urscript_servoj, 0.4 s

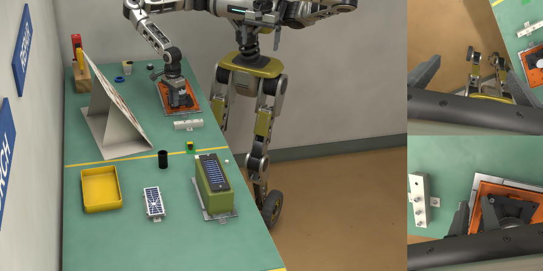R joints 91 42 -118 113 -101 64 -82, 380 -165 62, 1 1 -100, -42 -91 -2, 21. L joints 135 48 -105 112 124 -97 61, 356 191 386, 0 0 -100, 0 -100 0, 110. Torso joints 450. Base. Camera 1948 805 1090, -74 -39 -54, -47 88 1
servoj([1.5882, 0.7346, -2.0622, 1.9675, -1.7644, 1.1086, -1.4344]) # right
rq_move(207) # right
servoj([2.3483, 0.8465, -1.8398, 1.9496, 2.1578, -1.6932, 1.0723]) # left
rq_move(0) # left
set_torso([0.450])
set_base([0.000, 0.000, 0.0000])

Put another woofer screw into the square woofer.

servoj([1.5648, 0.5469, -1.9940, 1.8023, -1.6863, 1.1551, -0.8386]) # right
servoj([2.3543, 0.8430, -1.8356, 1.9395, 2.1651, -1.7025, 1.0691]) # left
set_torso([0.445])
set_base([0.000, 0.000, 0.0001])
